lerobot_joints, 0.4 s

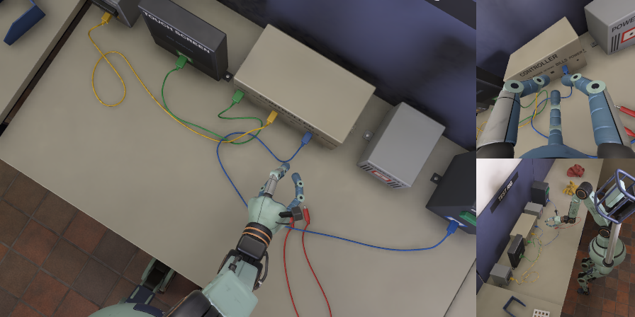R joints 14 29 138 -21 -61 156, 519 -62 155, 91 8 -41, -32 -50 -80, 22, tips 0 -19 147, 17 10 146, -17 9 146. Torso joints 290. Base. Camera 391 -10 1184, 10 6 -99, 54 -84 0
{"j1.pos": 14.4, "j2.pos": 29.2, "j3.pos": 138.4, "j4.pos": -20.8, "j5.pos": -61.1, "j6.pos": 155.5, "grip.pos": 16, "thumb_x.pos": 0.0, "thumb_y.pos": -19.3, "thumb_z.pos": 146.8, "index_x.pos": 16.6, "index_y.pos": 9.9, "index_z.pos": 146.3, "middle_x.pos": -16.7, "middle_y.pos": 9.2, "middle_z.pos": 146.3, "t1.pos": 289.9, "forward.pos": 0.0, "left.pos": 0.0, "turn_left.pos": 0.0}

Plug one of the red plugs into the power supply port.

{"j1.pos": 14.4, "j2.pos": 29.1, "j3.pos": 138.4, "j4.pos": -20.8, "j5.pos": -60.8, "j6.pos": 155.5, "grip.pos": 18, "thumb_x.pos": 0.0, "thumb_y.pos": -22.3, "thumb_z.pos": 147.8, "index_x.pos": 19.6, "index_y.pos": 10.9, "index_z.pos": 147.3, "middle_x.pos": -18.7, "middle_y.pos": 11.2, "middle_z.pos": 147.3, "t1.pos": 289.9, "forward.pos": 0.2, "left.pos": 0.0, "turn_left.pos": 0.0}
